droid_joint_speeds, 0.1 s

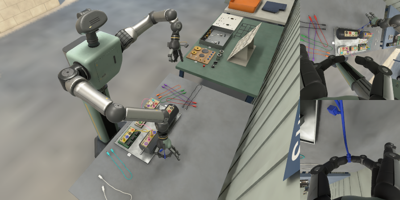R joints 86 9 -118 67 -70 -19 118, 659 -163 79, 32 -33 -89, 82 57 8, 5, tips 0 -14 128, 23 89 140, 0 8 130, -23 83 143. L joints 148 89 -119 123 -82 33 -136, 424 330 414, 23 -52 -82, -7 -85 52, 22, tips 0 21 129, 23 -103 129, 0 -19 130, -23 -100 132. Torso joints 820. Base. Camera 905 -640 1247, -38 54 -75, 84 55 -4

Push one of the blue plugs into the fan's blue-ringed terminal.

[0.57, 0.48, 0.25, 0.74, -0.15, 0.34, 0.05, 1.00, 0.000, 0.009, -0.010, 0.000, 0.000, 0.000, 0.000, -0.020, -0.019, 0.000, 0.000, 0.000, 0.07, -0.07, 0.06, -0.05, -0.07, 0.09, 0.03, 0.82, 0.000, 0.000, 0.000, 0.000, 0.000, 0.000, 0.000, 0.000, 0.000, 0.000, 0.000, 0.000, -0.050, 0.000, 0.000, 0.00]
